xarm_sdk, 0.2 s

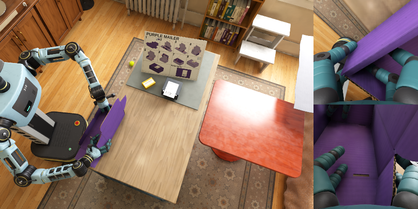R 542 -152 822, 36 87 -33, 93 -32 17, 69, tips 18 -42 131, 19 43 131, -19 43 131, -19 -43 131. L 502 69 815, 0 0 -100, 55 -84 0, 38, tips 18 33 130, 19 -21 130, -19 -14 128, -19 3 124. Base. Camera 843 -471 2094, 0 43 -90, 99 10 5
right.set_servo_cartesian([542.2, -152.2, 821.9, 153.5, -68.2, 95.8])
right.set_gripper_position(524)
right.move_thumb(18.5, -42.4, 130.7)
right.move_index(18.6, 42.6, 130.9)
right.move_middle(-18.6, 43.1, 131.0)
right.move_ring(-18.6, -42.7, 131.3)
left.set_servo_cartesian([502.4, 69.2, 814.8, 179.9, -0.1, 33.3])
left.set_gripper_position(293)
left.move_thumb(17.7, 33.3, 130.1)
left.move_index(18.6, -21.4, 129.6)
left.move_middle(-18.6, -14.0, 128.0)
left.move_ring(-18.6, 3.4, 123.9)
base.move(0.0, 0.0, 0.0)

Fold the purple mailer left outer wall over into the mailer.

right.set_servo_cartesian([541.8, -150.1, 813.4, 152.1, -67.3, 97.2])
right.set_gripper_position(408)
right.move_thumb(18.5, -43.3, 130.9)
right.move_index(18.6, 38.0, 130.6)
right.move_middle(-18.6, 43.7, 131.1)
right.move_ring(-18.6, -53.4, 130.1)
left.set_servo_cartesian([503.9, 70.1, 813.2, 180.1, 0.1, 33.9])
left.set_gripper_position(0)
left.move_thumb(18.7, 0.3, 119.1)
left.move_index(18.6, 15.6, 109.6)
left.move_middle(-18.6, 17.0, 110.0)
left.move_ring(-18.6, -17.6, 111.9)
base.move(0.1, 0.0, 0.0)
